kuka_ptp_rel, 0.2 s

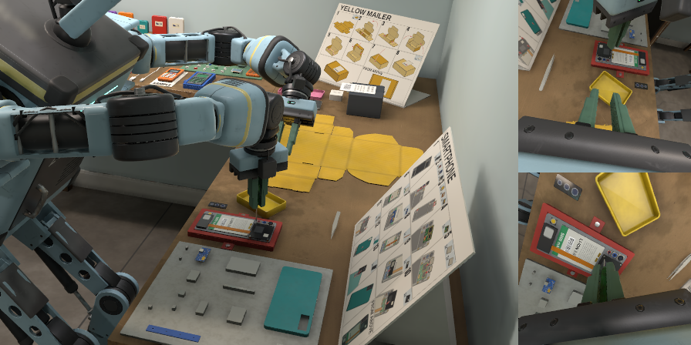R joints 135 8 -107 85 -75 77 121, 513 14 77, 1 0 -100, 74 68 0, 8. L joints 113 55 -80 97 -56 67 -59, 529 180 126, -4 -72 -70, -100 6 0, 20. Torso joints 346. Base. Camera 728 -940 676, -19 86 -48, 97 24 4

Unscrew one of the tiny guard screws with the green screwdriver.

R: PTP_REL {A1 0.10, A2 -0.10, A3 -0.22, A4 -0.01, A5 0.14, A6 -0.23, A7 4.45}
R: GRIP(0.0)
L: PTP_REL {A1 -0.09, A2 -0.06, A3 -0.05, A4 -0.08, A5 -0.02, A6 -0.04, A7 -0.06}
